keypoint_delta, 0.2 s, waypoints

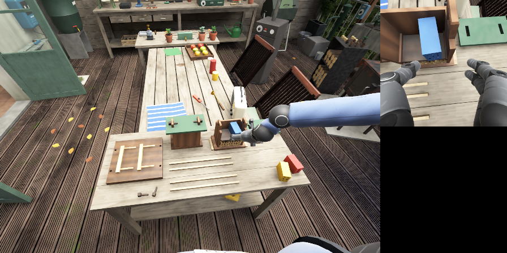R 300 738 586, 0 84 54, 100 1 -3, 108, tips 0 -66 177, 15 64 178, -15 64 178. Base. Camera 863, 0 73 68, 100 0 0

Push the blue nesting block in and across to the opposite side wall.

R512502500476493490484505511t500500500i500500500m500500500 B500500500
